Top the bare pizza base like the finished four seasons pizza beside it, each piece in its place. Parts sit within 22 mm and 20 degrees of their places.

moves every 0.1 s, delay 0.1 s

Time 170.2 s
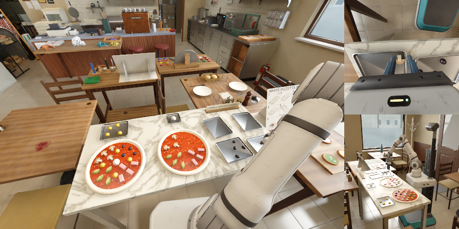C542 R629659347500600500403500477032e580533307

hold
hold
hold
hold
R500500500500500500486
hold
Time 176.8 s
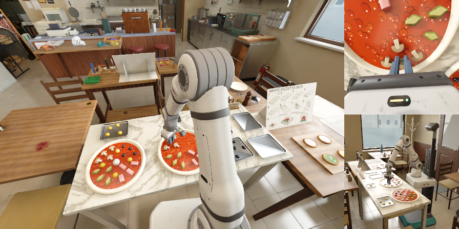C542 R500663371500600500434500425012e517529319

hold
hold
hold
hold
hold
R500492500
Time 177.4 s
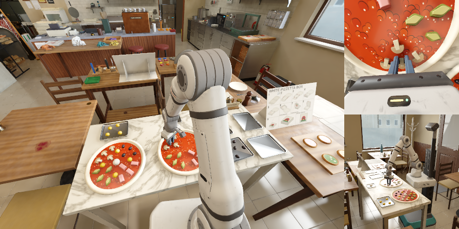C542 R500664371500600500434500425017e517530319

R502484499500499500500
R510484498500494500500
R521489498500488500517
R534491497500481500500
R545490495500475500500
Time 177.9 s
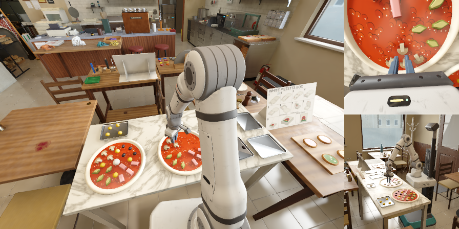C542 R509657370500600500448500415024e523525313

R553489494500472500500
R557490495500470499500
R558493495500468499500
R558495494499468499500
R559497494499468499500
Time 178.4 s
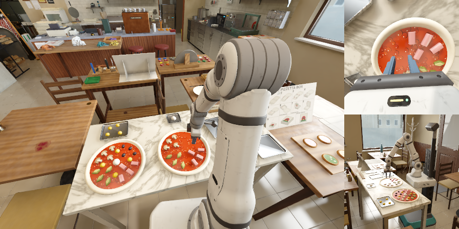C542 R538652366499600500501500400034e536522308

R559499495500468499500
R559502495500468499500
R559505495500468499500
R559507495500468499500
R558509494500469499500
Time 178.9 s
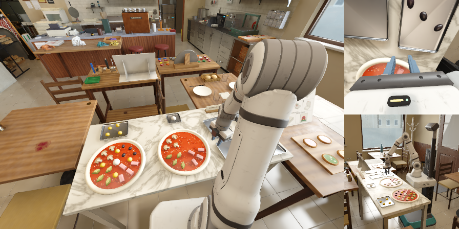C542 R570654363499600500558501418034e549523308

R554509495499471499500
R548509496499474499500
R537507497500480499500
R525506498500486499500
R512506499500493499500
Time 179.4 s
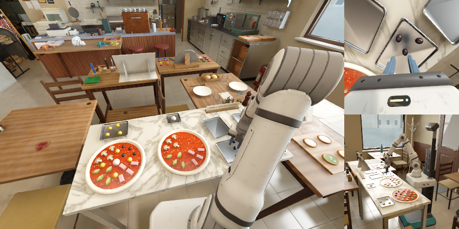C542 R593658360500600500586500449034e561527311

R503507500
R500504500
R500501500500500500500
hold
hold
hold
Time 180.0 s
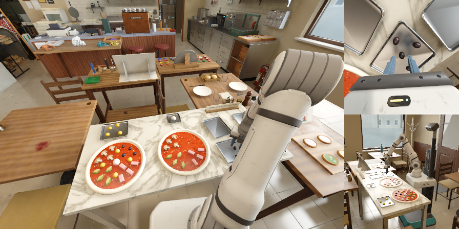C542 R594660360500600500587500451034e562528312

R501506500500498500500
R501511501500496500500
R501511501
R501507500
hold
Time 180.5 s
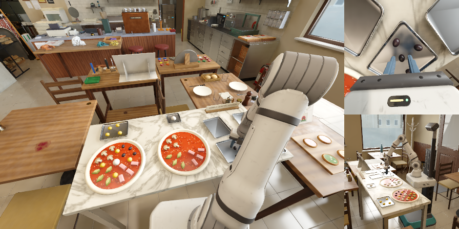C542 R594664361500600500589500454034e564530315

R500501500
R500500500500500500483
R500500500
R500500500
hold
hold
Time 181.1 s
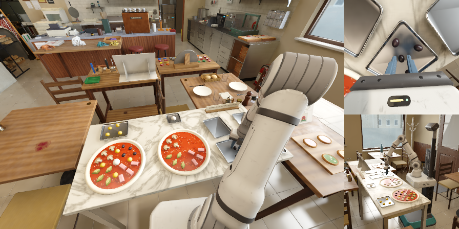C542 R594664361500600500589500454019e564530315

R500500500
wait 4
R500496500
R500492500
R500486500
R498482500
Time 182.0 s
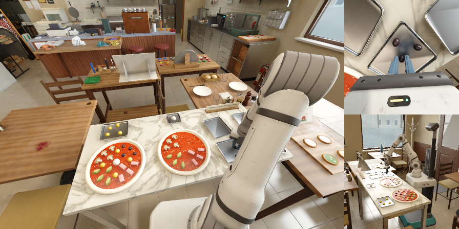C542 R594661361500600500589500454017e563529313

R490480501
R478481503500501500500
R465483505
R455486505500502500500
R447489506500502500500
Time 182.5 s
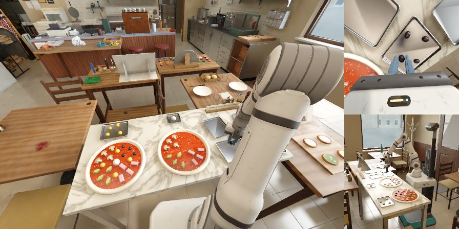C542 R580652363500600500588500452017e553523307

R442493507500502501500
R440496508500502501500
R440499508500502501500
R440502507500502501500
R441504507500502501500
